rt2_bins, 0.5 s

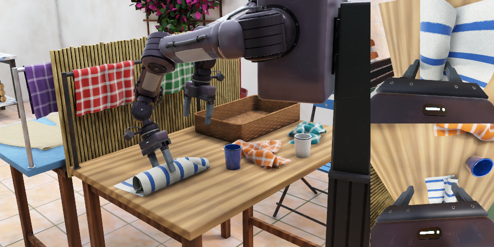R 448 -145 158, 13 10 -99, -95 31 -9, 98. L 447 84 40, -47 16 -87, 83 -27 -50, 66. Camera -248 1131 583, 48 -82 -29, -87 -49 -5

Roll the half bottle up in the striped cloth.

0 128 128 128 128 128 128 27 128 128 128 128 128 128 82
